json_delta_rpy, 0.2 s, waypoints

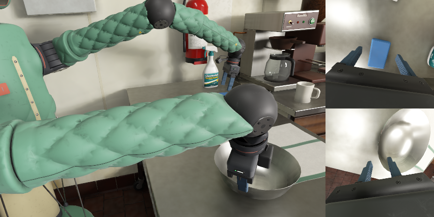R 991 80 1016, 0 34 -94, 0 94 34, 43. L 729 801 986, -16 -11 -98, -57 82 0, 96. Camera 1050 -340 1366, -50 77 -40, 85 53 -6

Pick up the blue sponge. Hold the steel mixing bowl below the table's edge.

{"right": {"position": {"x": -0.7, "y": 8.6, "z": -24.8}}, "left": {"position": {"x": 2.9, "y": 2.5, "z": -22.2}}}
